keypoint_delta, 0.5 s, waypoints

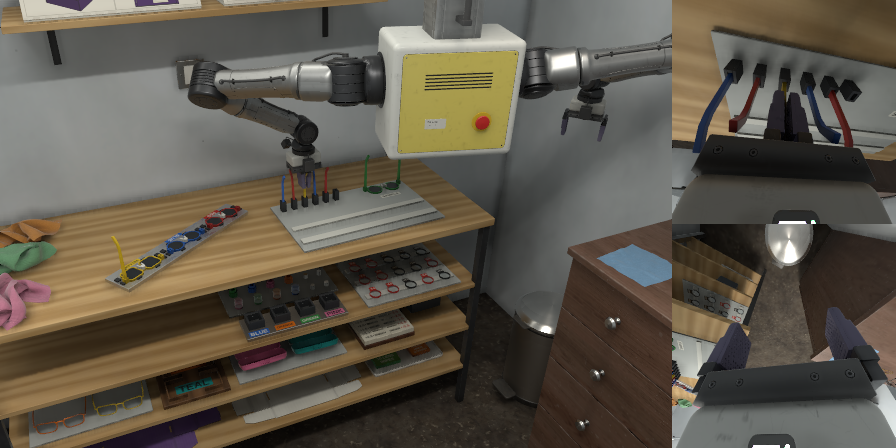R 745 713 1749, 0 100 0, 89 0 -45, 94. L -94 867 1713, 0 100 0, 90 0 43, 5. Base. Camera 959, 0 51 86, 100 0 0

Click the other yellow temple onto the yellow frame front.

L502450495495499498504499502 B500500500
